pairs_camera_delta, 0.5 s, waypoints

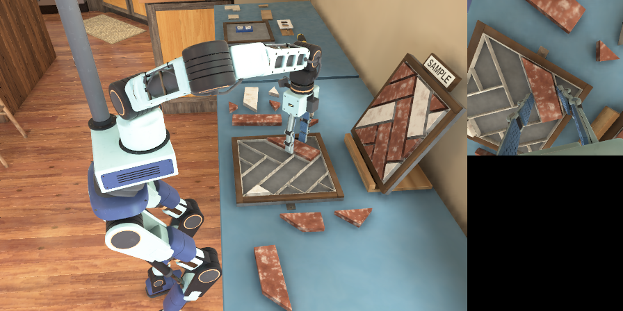R 194 -44 1156, 3 77 63, 67 -48 56, 59. Base. Camera 1609, -3 -77 -63

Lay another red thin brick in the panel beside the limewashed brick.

position x=-21 y=+18 z=-82 rotation rx=+0.0 ry=+3.6 rz=+2.8 grip=+5
